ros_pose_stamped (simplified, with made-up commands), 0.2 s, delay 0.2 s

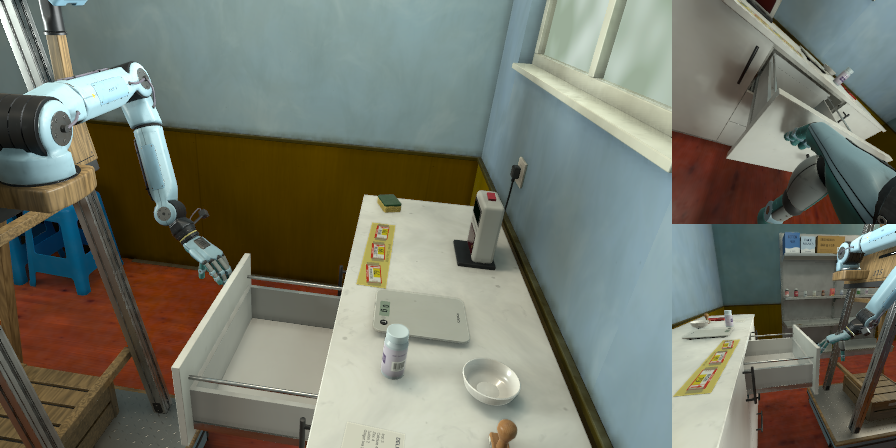R 434 245 137, 16 -6 -98, 93 -33 17, 96, tips 15 -12 123, 21 106 124, 4 107 126, -12 106 122, -28 104 102. Camera 913 -879 925, -10 89 -44, 99 14 6
pose: {position: {x: 0.4340, y: 0.2447, z: 0.1372}, orientation: {x: 0.815, y: 0.573, z: 0.050, w: 0.072}}
gripper: {position: 0.0960}
thumb: {thumb_x: 0.0147, thumb_y: -0.0116, thumb_z: 0.1228}
index: {index_x: 0.0211, index_y: 0.1059, index_z: 0.1242}
middle: {middle_x: 0.0036, middle_y: 0.1066, middle_z: 0.1256}
ring: {ring_x: -0.0125, ring_y: 0.1064, ring_z: 0.1220}
little: {little_x: -0.0284, little_y: 0.1044, little_z: 0.1022}

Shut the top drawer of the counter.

pose: {position: {x: 0.5062, y: 0.2439, z: 0.1372}, orientation: {x: 0.815, y: 0.573, z: 0.050, w: 0.072}}
thumb: {thumb_x: 0.0148, thumb_y: -0.0118, thumb_z: 0.1227}
index: {index_x: 0.0211, index_y: 0.1059, index_z: 0.1238}
middle: {middle_x: 0.0037, middle_y: 0.1066, middle_z: 0.1257}
ring: {ring_x: -0.0124, ring_y: 0.1064, ring_z: 0.1221}
little: {little_x: -0.0284, little_y: 0.1046, little_z: 0.1023}
